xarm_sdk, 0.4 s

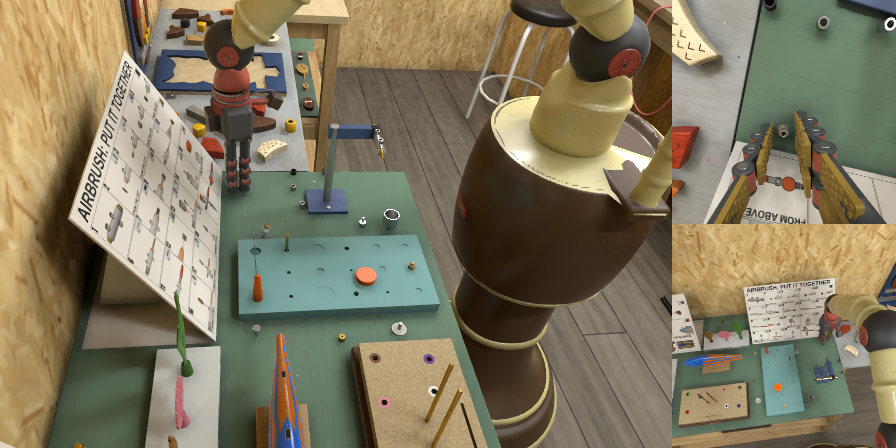R 692 -1 26, 0 0 -100, -34 94 0, 25. Base. Camera 634 854 713, -13 -72 -68, -99 9 10
arm.set_servo_cartesian([692.0, -0.5, 25.7, 180.0, -0.2, -160.4])
arm.set_gripper_position(160)
base.move(0.0, 0.0, 0.0)

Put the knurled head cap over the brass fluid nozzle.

arm.set_servo_cartesian([691.9, -0.7, 21.9, 180.0, 0.2, -160.4])
arm.set_gripper_position(64)
